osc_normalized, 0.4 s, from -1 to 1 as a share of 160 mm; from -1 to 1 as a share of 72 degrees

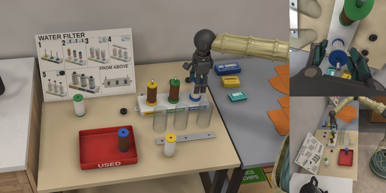R 649 -610 118, 0 0 -100, 75 -66 0, 66. Camera 135 426 1132, 44 -57 -70, -78 -63 2

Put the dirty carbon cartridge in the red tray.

[-0.001, -0.009, 0.001, 0.008, 0.002, -0.001, -0.18]
